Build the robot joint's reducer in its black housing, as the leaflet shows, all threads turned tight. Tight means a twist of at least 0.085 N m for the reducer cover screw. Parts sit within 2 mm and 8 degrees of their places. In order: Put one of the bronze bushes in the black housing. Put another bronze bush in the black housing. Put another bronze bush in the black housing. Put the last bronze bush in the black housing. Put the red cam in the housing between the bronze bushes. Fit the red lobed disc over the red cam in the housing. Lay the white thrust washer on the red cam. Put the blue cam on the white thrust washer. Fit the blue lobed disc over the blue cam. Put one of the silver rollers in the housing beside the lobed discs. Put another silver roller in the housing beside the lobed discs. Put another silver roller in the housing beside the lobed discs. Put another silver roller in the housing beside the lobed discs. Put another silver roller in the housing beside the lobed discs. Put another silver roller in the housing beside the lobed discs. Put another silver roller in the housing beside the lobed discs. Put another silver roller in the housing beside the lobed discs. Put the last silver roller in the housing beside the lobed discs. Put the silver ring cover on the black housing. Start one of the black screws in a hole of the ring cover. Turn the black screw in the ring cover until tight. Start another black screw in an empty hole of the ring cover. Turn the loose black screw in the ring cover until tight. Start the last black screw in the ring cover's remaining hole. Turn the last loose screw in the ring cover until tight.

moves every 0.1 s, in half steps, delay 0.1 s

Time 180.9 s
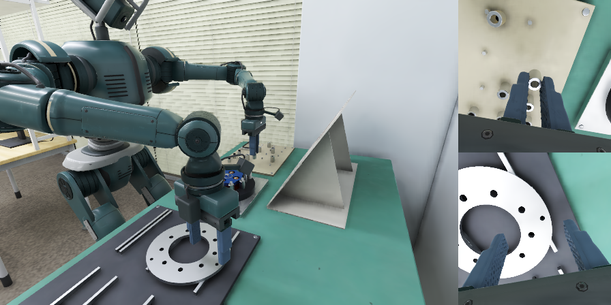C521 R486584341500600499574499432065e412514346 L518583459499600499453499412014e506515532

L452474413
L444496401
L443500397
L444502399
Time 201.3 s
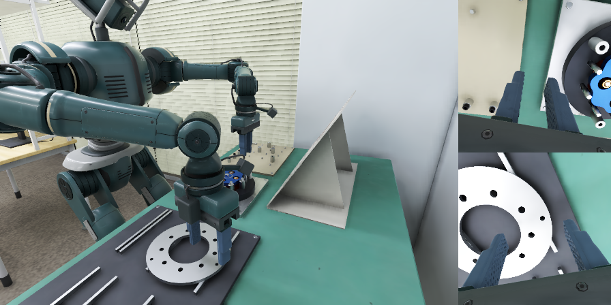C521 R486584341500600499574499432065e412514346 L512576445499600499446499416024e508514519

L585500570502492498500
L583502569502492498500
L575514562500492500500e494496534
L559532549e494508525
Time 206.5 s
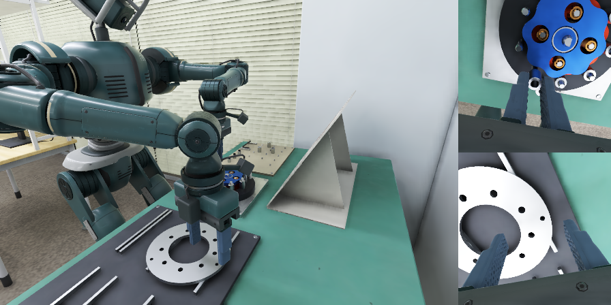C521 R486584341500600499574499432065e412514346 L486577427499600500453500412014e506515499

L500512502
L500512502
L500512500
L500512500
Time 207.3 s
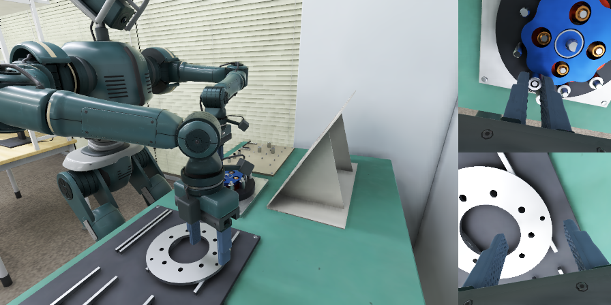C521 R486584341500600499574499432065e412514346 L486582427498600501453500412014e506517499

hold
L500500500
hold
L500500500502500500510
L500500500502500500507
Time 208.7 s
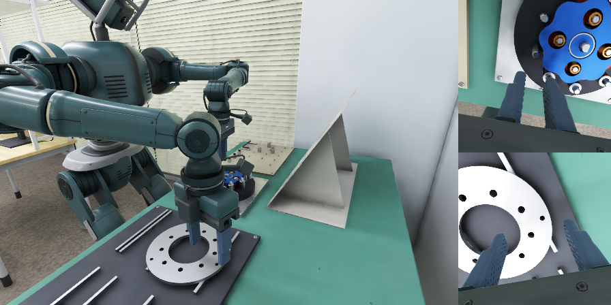C521 R486584341500600499574499432065e412514346 L490577433498600502453501412021e507515505

L560500598
L562500600500500500503
L562500600e483492601
L562500600e477488596
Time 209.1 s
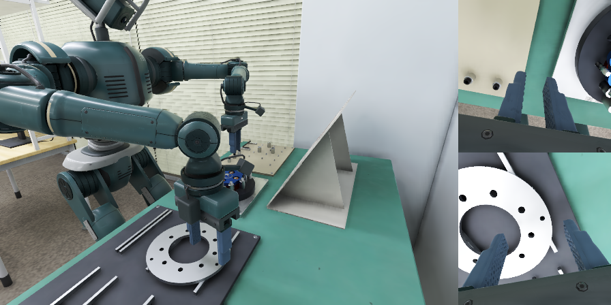C521 R486584341500600499574499432065e412514346 L503576453499600501452500412022e507514528

L562502598500500498500
L562502598
L562498598
L561504596500498500500
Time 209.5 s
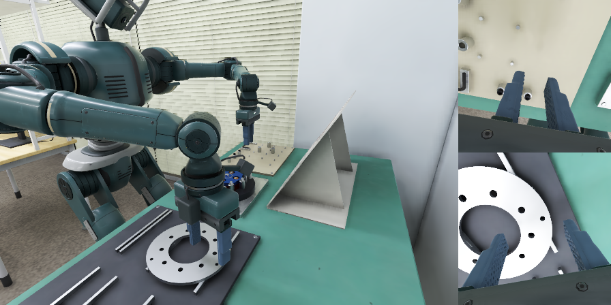C521 R486584341500600499574499432065e412514346 L514577472499600500452500412024e501512547

L551520582
L538536561500500500500
L522540536
L510534514
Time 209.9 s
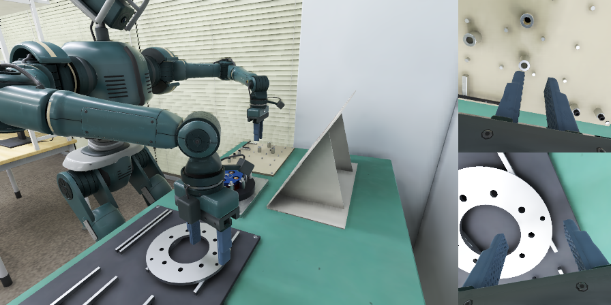C521 R486584341500600499574499432065e412514346 L526580491499600500453499412024e495513558

L502520502
hold
hold
hold
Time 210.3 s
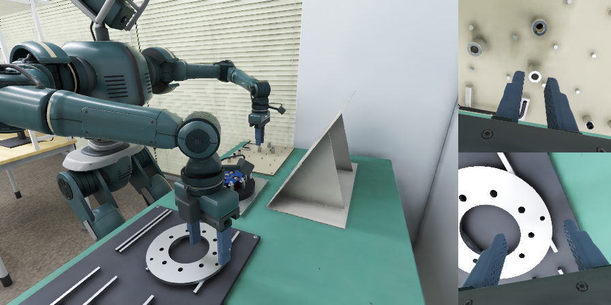C521 R486584341500600499574499432065e412514346 L528585493499600500453500412024e495515559

hold
L500508500
L500516500
L500522500
L500520500
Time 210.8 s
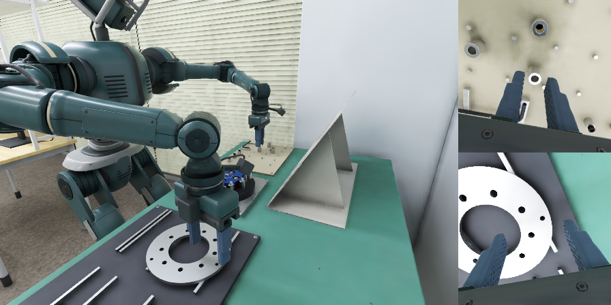C521 R486584341500600499574499432065e412514346 L528587493499600500453500412024e495515558

L500514500
hold
hold
L500500500500500500483
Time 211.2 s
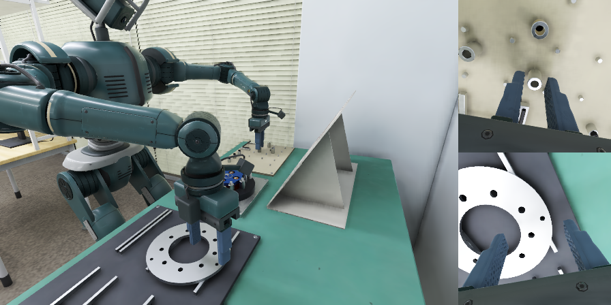C521 R486584341500600499574499432065e412514346 L528589493499600500453500412024e495516558

hold
hold
hold
hold
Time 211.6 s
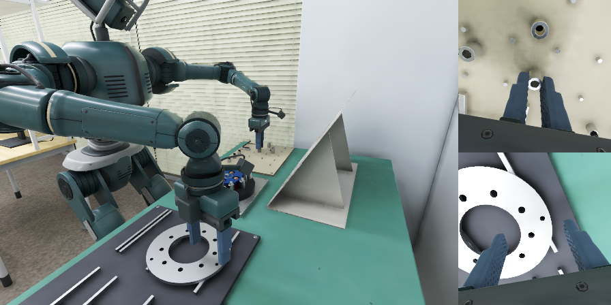C521 R486584341500600499574499432065e412514346 L528589493499600500453500412014e495516558

hold
L500480500
L498456498
L494428487e502474500
L485420471e508470491
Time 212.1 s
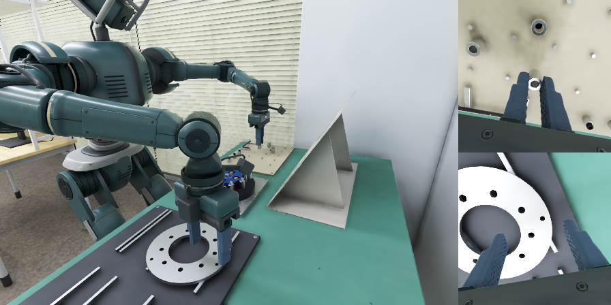C521 R486584341500600499574499432065e412514346 L527584492499600500453500412014e495515559

L472440440500500500500
L458472416
L452494402
L450500400
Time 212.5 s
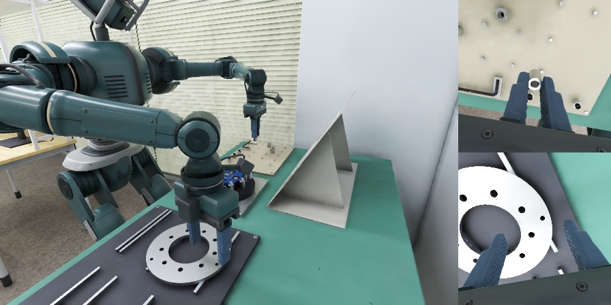C521 R486584341500600499574499432065e412514346 L521573479500600500453500412014e499511553

L450500400
L452500402e529496416
L452500402
L452500402
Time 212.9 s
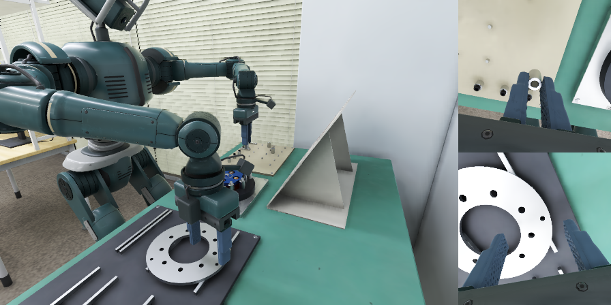C521 R486584341500600499574499432065e412514346 L510573459499600500453500412014e506511535

L450500402
L452500404
L458500414
L464500427
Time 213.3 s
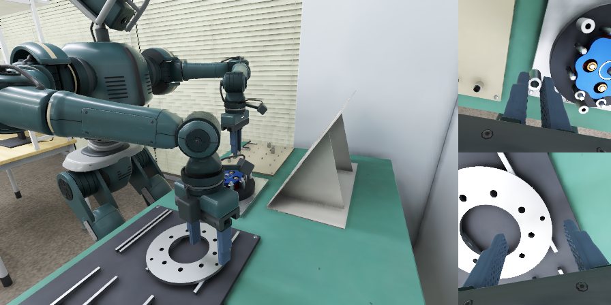C521 R486584341500600499574499432065e412515346 L500573439499600500453500412014e508512515

L476504451
L485508471
L494508489
hold
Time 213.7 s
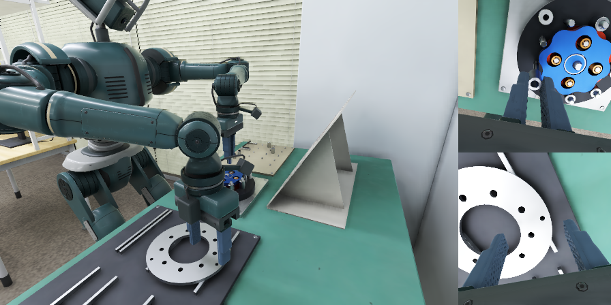C521 R486584341500600499574499432065e412515346 L496574430499600500453500412014e507513504

hold
L500500500
hold
L500504500
L500508502
L502510502
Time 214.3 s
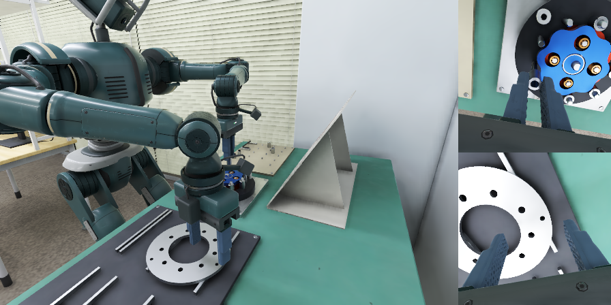C521 R486584341500600499574499432065e412515346 L495575429499600500453499412014e507513503

L502510500
L500510500502500498500
L500510500505500497500
L500510500504500499500
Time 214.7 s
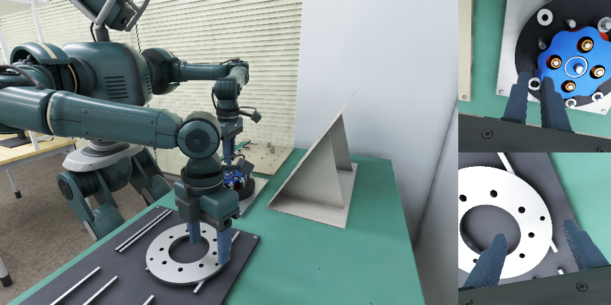C521 R486584341500600499574499432065e412515346 L496577429499600500453500412014e507514503

L500512502
L500512502
L500512502
L500512502
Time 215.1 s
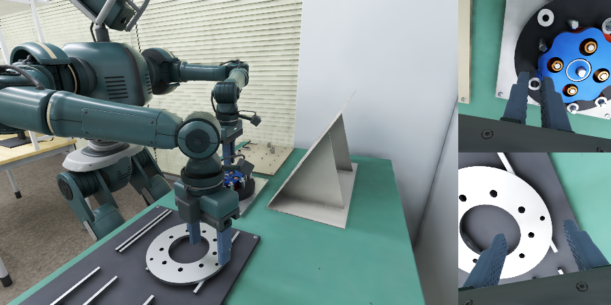C521 R486584341500600499574499432065e412515345 L496579429500600502453501412014e507515502

L500512502
L500512500
L500512500
L500508502
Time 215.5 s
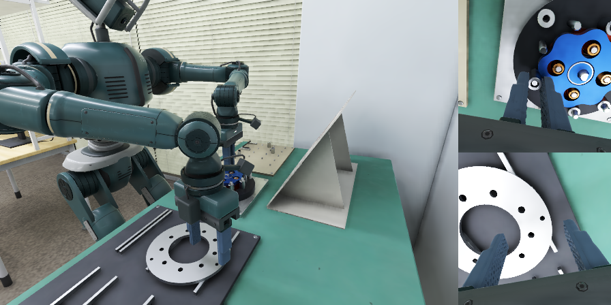C521 R486584341500600499574499432065e412515345 L496582429500600502453501412014e507516502

hold
hold
L500500502502500500510
L500500502502500500507
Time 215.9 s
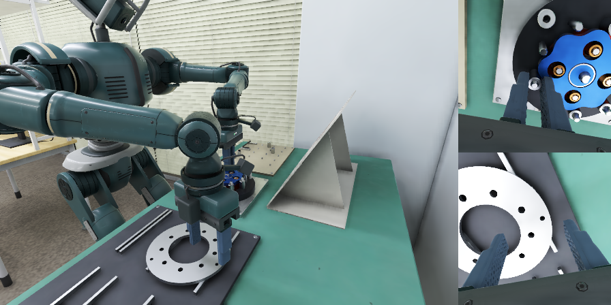C521 R486584341500600499574499432065e412515345 L495583429500600502453501412014e507517502

L500500500500500500500
hold
L500494498
L500482500
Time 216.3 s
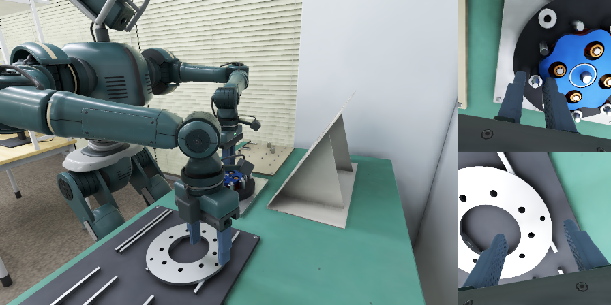C521 R486584341500600499574499432065e412515346 L495583429500600502453502412021e507517502

L512472514
L532468540
L550476565
L563488582
